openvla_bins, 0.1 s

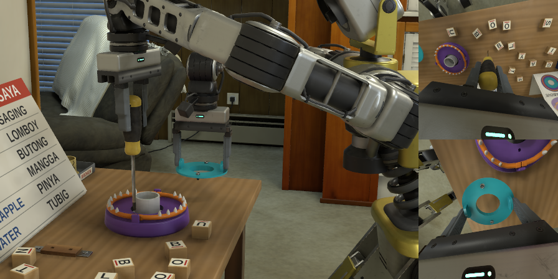R -16 48 1514, -1 97 25, -98 -6 18, 97. L -130 -30 1168, 2 97 23, -56 20 -81, 31. Base. Camera 522, 1 -97 -25

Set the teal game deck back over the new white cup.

115 130 115 128 128 128 202 128 128 128 128 128 128 50 128 128 128
